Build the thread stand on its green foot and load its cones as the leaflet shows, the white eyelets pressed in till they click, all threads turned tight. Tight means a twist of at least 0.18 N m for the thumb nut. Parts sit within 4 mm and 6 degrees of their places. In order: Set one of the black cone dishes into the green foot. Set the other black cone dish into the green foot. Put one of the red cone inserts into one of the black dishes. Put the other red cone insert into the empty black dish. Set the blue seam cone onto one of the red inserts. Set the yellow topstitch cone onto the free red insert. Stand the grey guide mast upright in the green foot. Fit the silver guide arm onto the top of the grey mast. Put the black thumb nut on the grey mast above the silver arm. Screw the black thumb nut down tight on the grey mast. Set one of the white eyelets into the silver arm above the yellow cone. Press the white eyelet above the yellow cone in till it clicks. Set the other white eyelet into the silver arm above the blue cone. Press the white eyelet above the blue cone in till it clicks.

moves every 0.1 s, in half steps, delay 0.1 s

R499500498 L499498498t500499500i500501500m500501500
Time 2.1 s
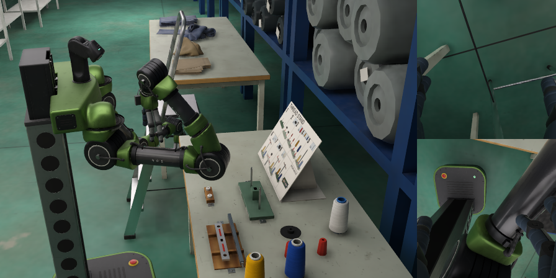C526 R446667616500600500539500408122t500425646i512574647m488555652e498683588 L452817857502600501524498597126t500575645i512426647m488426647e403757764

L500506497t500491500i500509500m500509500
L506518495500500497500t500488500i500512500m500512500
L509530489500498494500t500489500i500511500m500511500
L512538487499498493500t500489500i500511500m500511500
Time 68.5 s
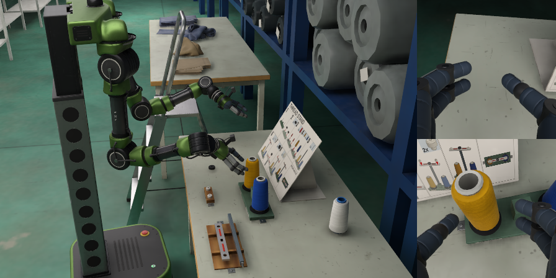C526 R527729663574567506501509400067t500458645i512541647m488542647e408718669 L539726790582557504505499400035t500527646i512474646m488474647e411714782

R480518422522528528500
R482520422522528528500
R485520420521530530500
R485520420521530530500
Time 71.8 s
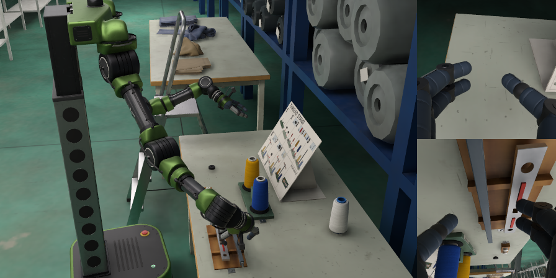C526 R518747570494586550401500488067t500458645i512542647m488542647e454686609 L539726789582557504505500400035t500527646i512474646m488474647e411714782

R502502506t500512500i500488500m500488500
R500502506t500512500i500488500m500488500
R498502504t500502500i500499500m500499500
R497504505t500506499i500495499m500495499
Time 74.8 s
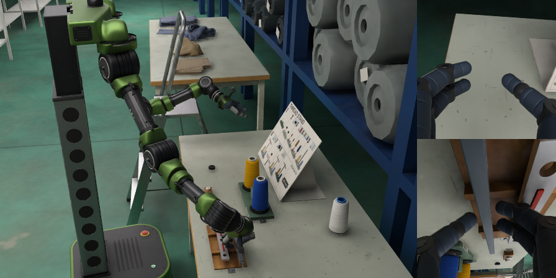C526 R518755574495587550401501489021t500481645i512518646m488518647e453690613 L539726789582557504505500400035t500527646i512474646m488474647e411714782

Rt500504500i500495500m500495500
Rt500504500i500495500m500495500
Rt500504500i500495500m500495500
Rt500501500i500499500m500499500
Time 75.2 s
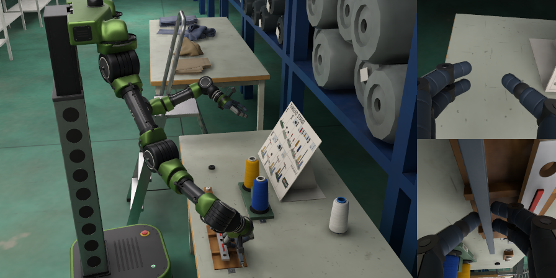C526 R518755574495587550401501489010t500485645i512513647m488513647e453690613 L539726789582557504505500400035t500527646i512474646m488474647e411714782

Rt500510496i500493497m500492497
Rt500519490i500486493m500485493
Rt500525486i500481490m500480490
hold
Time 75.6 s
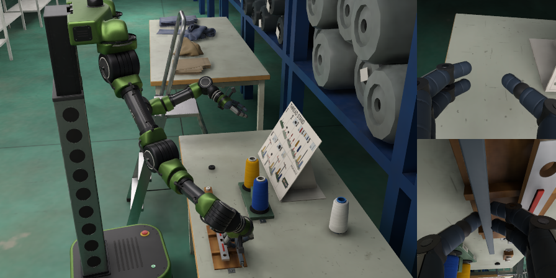C526 R518755574495586550401501489006t500488644i512511646m488511647e453690613 L539726789582557504505500400035t500527646i512474646m488474647e411714782

Ri500480491m500479490
hold
hold
R497474503496500498500
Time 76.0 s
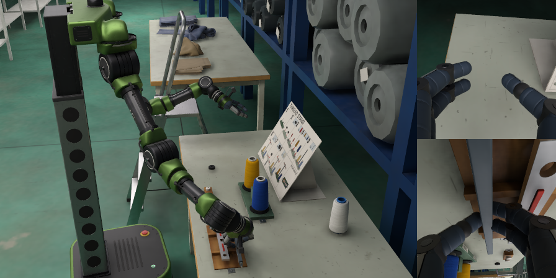C526 R518755574495586550401501489006t500488644i512511646m488511647e453690613 L539726789582557504505500400035t500527646i512474646m488474647e411714782

R498450504489500499500
R500422516477500499500
R499406530466500498500
R500402548459500496500
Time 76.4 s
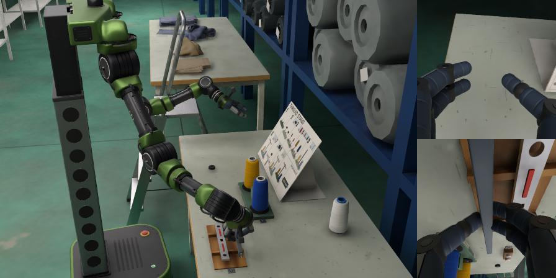C526 R518746575496591542401500489006t500488644i512511646m488511647e451694617 L539726789582557504505500400035t500527646i512474646m488474647e411714782

R502406562455500497500
R505414575454500496500
R509420583454502496500
R510428590454502496500
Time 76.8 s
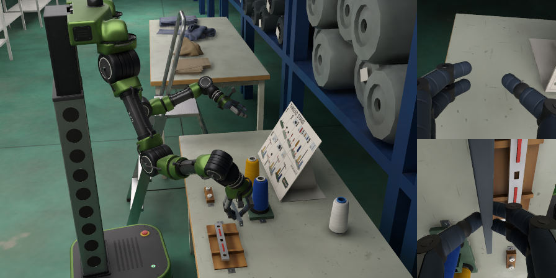C526 R519731586498599515401499489006t500489644i512511646m488511647e447704631 L539726789582557504505500400035t500527646i512474646m488474647e411714782

R511434594455502497500
R511442597455500497500
R513446600455500497500t500522489i500479490m500479489
R515450602454500496500
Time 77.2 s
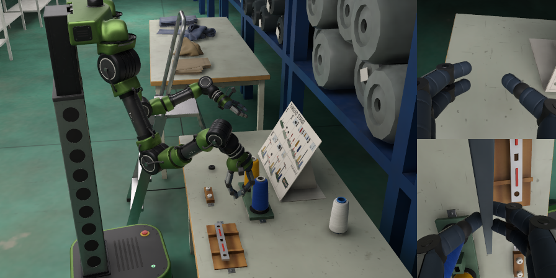C526 R522720602499599486401498490006t500489644i512511646m488511647e444710646 L539726789582557504505500400035t500527646i512474646m488474647e411714782

R517452602454502496500
R520456602454502496500
R522460603454500496500
R523462602455500497500
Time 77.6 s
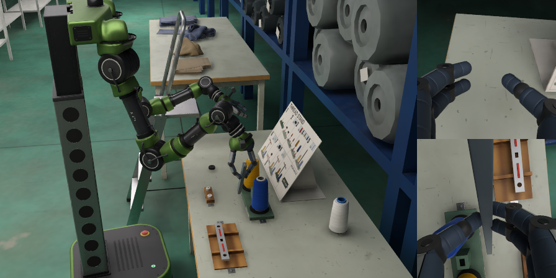C526 R526712619501591459400498492005t500488644i512511646m488511647e442713658 L539726789582557504505500400035t500527646i512474646m488474647e411714782

R526464600455500497500
R530466598454502496500
R535470597454502496500
R539474593454502496500
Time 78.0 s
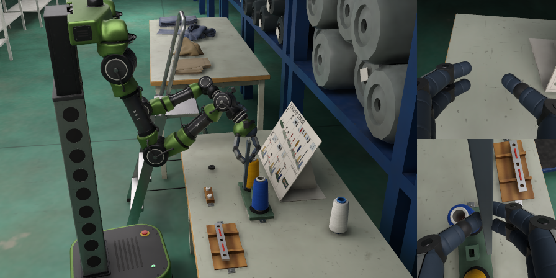C526 R531706636502576435400497493005t500488644i512511646m488511646e442714667 L539726789582557504505500400035t500527646i512474646m488474647e411714782

R543480585455500497500
R540494566459500496500
R532508546466500495500
R518512521479500497500
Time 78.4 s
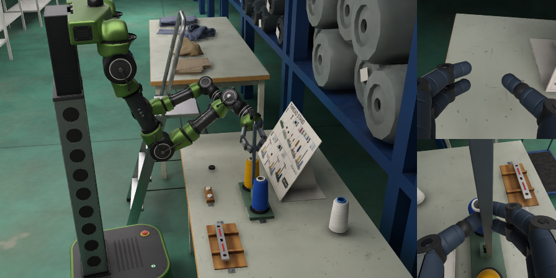C526 R539703650503556417400497494005t500488644i512511646m488511646e445712675 L539726790582557504505499400035t500527646i512474646m488474647e411714782

R507506508
R500500500
hold
hold
hold
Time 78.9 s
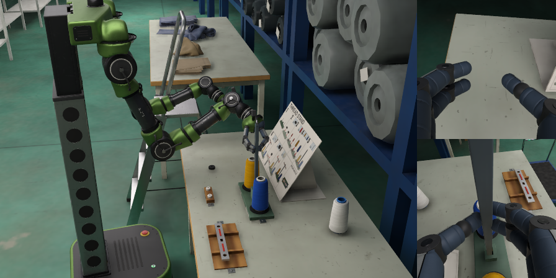C526 R541704651504550413400497494005t500488644i512511646m488511646e446712677 L539726790582557504505499400035t500527646i512474646m488474647e411714782

hold
R497500497
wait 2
R499498498
hold
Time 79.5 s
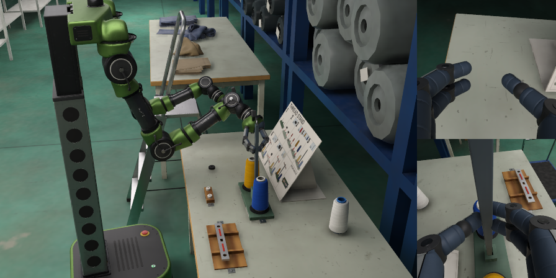C526 R541704651504550414400497494005t500488644i512511646m488511646e445712677 L539726790582557504505499400035t500527646i512474646m488474647e411714782

hold
R496498498
R495500497
hold
R495502497
R496506498t500521490m500478489
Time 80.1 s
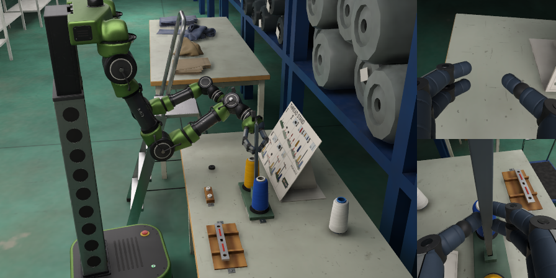C526 R540705650504550414400497494005t500488644i512511646m488511646e445712676 L539726790582557504505499400035t500527646i512474646m488474647e411714782

R496510498
R497516500
R498522501
R500532503498500501500
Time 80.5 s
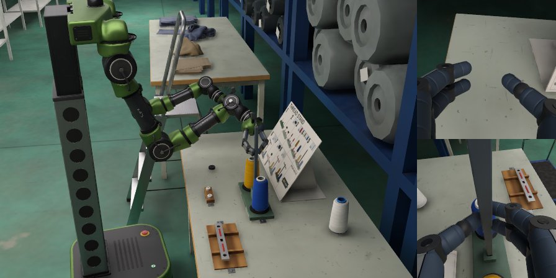C526 R540707650504550414400497494006t500488644i512511646m488511646e444713676 L539726790582557504505499400035t500527646i512474646m488474647e411714782

R500540503
R500546503498498501500
R500544500498498501500
R500532500
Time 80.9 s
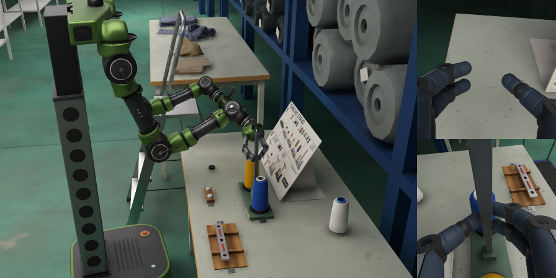C526 R541714651504549413400497494006t500488644i512511646m488511646e442713676 L539726790582557504505499400035t500527646i512474646m488474647e411714782

R497518500
R497506500
hold
hold
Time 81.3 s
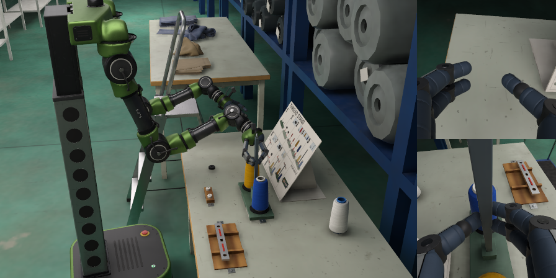C526 R540718651504549413400496494006t500488644i512511646m488511646e441714675 L539726790582557504505499400035t500527646i512474646m488474647e411714782

R498498501t500511495i500489495m500489495
R500496506t500501500i500499500m500499500
R497490518t500499500i500501500m500501500
R495482531t500498500i500503500m500503500
R491472545t500497499i500503499m500503499
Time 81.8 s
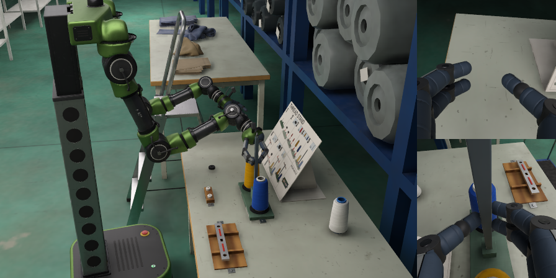C526 R541717652504549413400496494010t500486645i512513647m488513647e441714676 L539726790582557504505499400035t500527646i512474646m488474647e411714782

R483468550503500500500t500492500i500509500m500509500
R454476532511500501500t500483501i500516500m500516500
R426488504520500501500t500480501i500520500m500520500
R407506464528500502500
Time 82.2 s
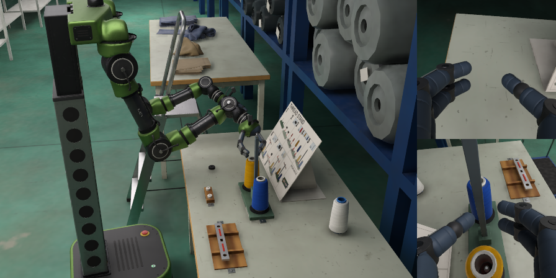C526 R536713660504552415400496493033t500474645i512524647m488524647e442713678 L539726790582557504505499400035t500527646i512474646m488474647e411714782

R405520434534500502500
R411530413534500502500
R418536404534500502500
R427538399534500502500
